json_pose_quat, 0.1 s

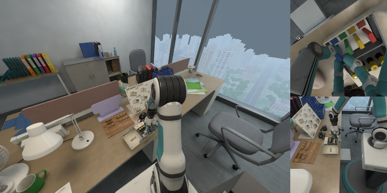R 429 -165 813, -8 4 -100, 98 19 -7, 14, tips 0 -15 147, 113 -37 129, 9 12 147, -9 12 148, -112 -37 129. Base. Camera 16 140 1550, 68 -42 -60, -52 -85 0
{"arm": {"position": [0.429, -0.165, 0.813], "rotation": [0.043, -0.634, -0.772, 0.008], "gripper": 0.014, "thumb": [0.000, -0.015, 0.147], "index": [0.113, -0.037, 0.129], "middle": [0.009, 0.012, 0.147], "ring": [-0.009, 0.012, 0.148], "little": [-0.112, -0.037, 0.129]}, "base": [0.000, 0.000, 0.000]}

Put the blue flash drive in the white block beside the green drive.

{"arm": {"position": [0.429, -0.164, 0.810], "gripper": 0.000, "thumb": [0.000, -0.008, 0.143], "index": [0.113, -0.036, 0.130], "middle": [0.003, 0.008, 0.144], "ring": [-0.002, 0.007, 0.143], "little": [-0.113, -0.036, 0.129]}}
